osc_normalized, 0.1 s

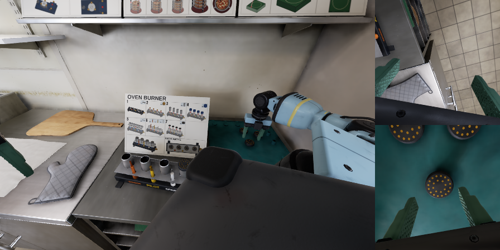R 156 -703 71, 0 1 -100, -94 -34 -1, 63. L 431 31 339, 0 0 -100, 0 100 0, 110. Base. Head -55 36. Camera 120 -72 536, 46 -66 -59, -82 -57 0

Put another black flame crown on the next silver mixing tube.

[-0.001, -0.010, -0.043, 0.000, 0.000, 0.000, -0.14, 0.000, 0.000, 0.000, 0.000, 0.000, 0.000, -1.00, 0.000, 0.000, 0.000, 0.000, 0.000]
